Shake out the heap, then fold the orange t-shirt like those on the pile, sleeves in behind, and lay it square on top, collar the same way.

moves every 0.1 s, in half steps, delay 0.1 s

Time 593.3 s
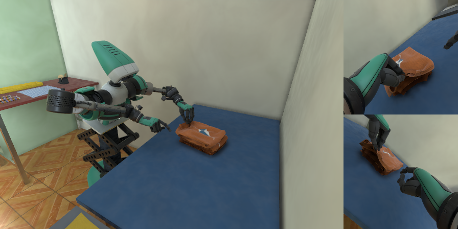C524 R484625467541591490588458478000t533578595i529610621m505540564r490537558l478538554e389560420 L524620495517592465435537566000t513460623i518452625m504454625r487453622l472451609e498607611

R486478472501498507500e448538483 L496508503495498488500
R488476473501496507500e450534486 L496506503495498488500
R489476471503496506500e452528492 L496508503494498490500
R489474471502496505500e457528495 L495506502492498489500
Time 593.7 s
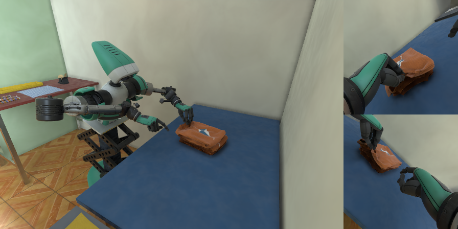C524 R481621461537593492591462481000t533578595i529610621m505540564r490537558l478538554e378567417 L524622495524589461436545563000t513460623i518452625m504454625r487453622l472451609e496609613

R491476470501498507500e464528494 L496506503494498490500
R493474471501496507500e470524497 L497504501495496488500
R494476474501496507500e478518499 L497504501494496490500
R495476477502498505500e484514500 L497504501494498490500
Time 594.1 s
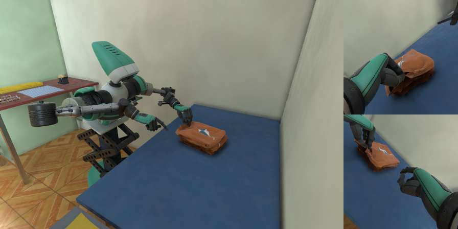C524 R479616455532595494593467483000t533578595i529610621m505540564r490537558l478538554e369573416 L524623495532585458439553559000t513460623i518452625m504454625r487453622l472451609e495612615

R496482482502498505500e491512500 L497502501
R497486485e490504501 L497504501497498494500
R500490488501498503500e491502500
R499492493
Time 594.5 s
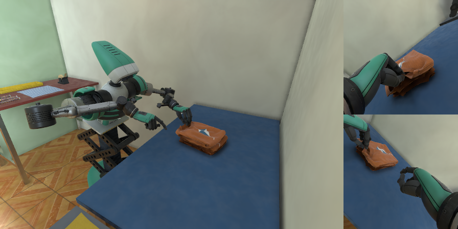C524 R479613452529595495594470484000t533578595i529610621m505540564r490537558l478538554e367574416 L523623495536582456441557557000t513460623i518452625m504454625r487453622l472451609e494613616

R500494496
hold
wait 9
L500500500
L503502499t504486494i502510496m500501498r500497500l499497500
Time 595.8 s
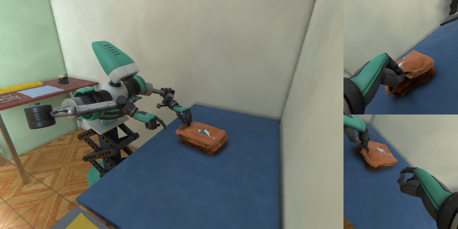C524 R479612451529596495594471484000t533578595i529610621m505540564r490537558l478538554e366574416 L524623495536582456441557557000t513460623i518452625m504454625r487453622l472451609e494613616

L504502497t503500498i503497500m500489500r500492500l498488501
L504502497t502513501i501481502m500476503r499481501l499481501
L504500497t502516502i501478501m500482501r500479501l501481500
Lt501515502i501481500m500486500r500486500
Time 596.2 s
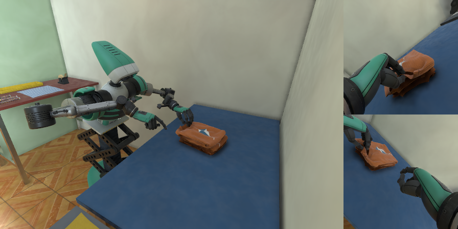C524 R479612451529596495594471484000t533578595i529610621m505540564r490537558l478538554e366574416 L524624495536582456441557557019t515470624i520437626m504435627r487436623l471433610e494613615

Lt500507500i501492499m500495498r501494499
Lt500502500i500498500l501498499
L499498502m500499500
L496494503i500501500
L492486507
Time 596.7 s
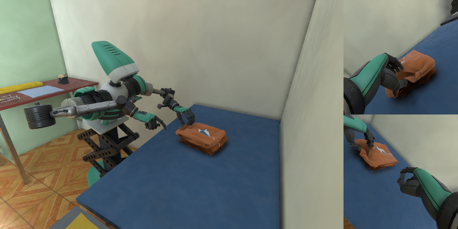C524 R479612451529596495594471484000t533578595i529610621m505540564r490537558l478538554e366574416 L524624495536582456441557557032t515477625i521430626m504430625r488430622l473428609e494613615

L489480512
L487472516
L486466517
L487458520504502502500
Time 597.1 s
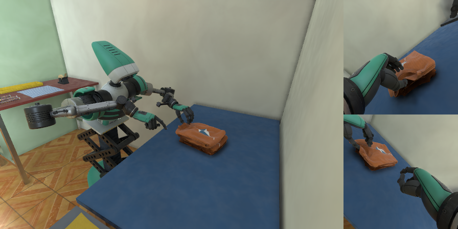C524 R479612451529596495594471484000t533578595i529610621m505540564r490537558l478538554e366574416 L523620497537582456441557557032t515477625i521430625m504429625r488430622l473428609e494611617

L490456522508502507500
L495454525510502510500
L501452528511502513500
L508454527513504514500
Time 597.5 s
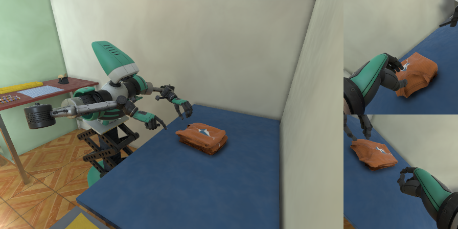C524 R479612451529596495594470484000t533578595i529610621m505540564r490537558l478538554e366574416 L521612501533585459439552560032t515477625i521430625m504429625r488430622l473428609e494606619

L514456524511504513500
L520458522511502513500
L521460523509502512500e504472500
L521462523509502509500
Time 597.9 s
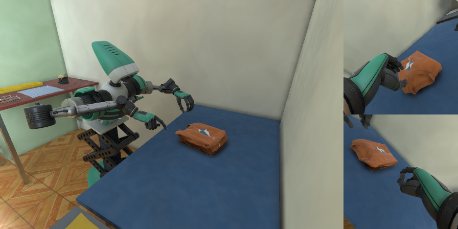C524 R479612451529596495594471484000t533578595i529610621m505540564r490537558l478538554e366574416 L524603507523591467436540565032t515477625i521430625m504429625r488430622l473428609e495599620

L521466525509502509500
L520472522507502508500
L518480517505502507500
L512486511
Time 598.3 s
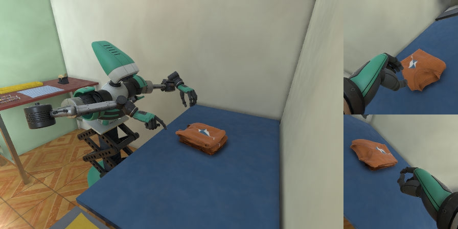C524 R479612451529596495594470484000t533578595i529610621m505540564r490537558l478538554e366574416 L528597512517594471435533568032t515477625i521430625m504429625r488430622l473428609e496596620

L507490508504500502500
L503496504502500501500
hold
L500500500
